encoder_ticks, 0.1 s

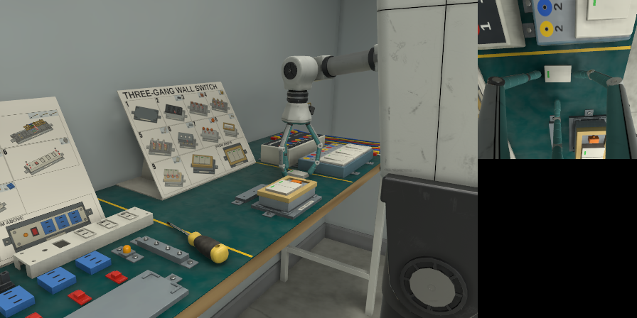R joints 36 72 -40 66 -102 80 21, 477 -607 24, 0 0 -100, -84 54 0, 79, tips 0 -46 199, 40 23 199, -40 23 199. Torso joints 397. Base. Camera -28 354 359, 57 -77 -27, -80 -59 1
2457,2865,1590,2794,884,2961,2283,79,0,-46,199,40,23,199,-40,23,199,397,0,0,2048

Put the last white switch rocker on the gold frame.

2450,2860,1588,2788,883,2950,2281,80,0,-46,199,40,23,199,-40,23,199,397,0,0,2048
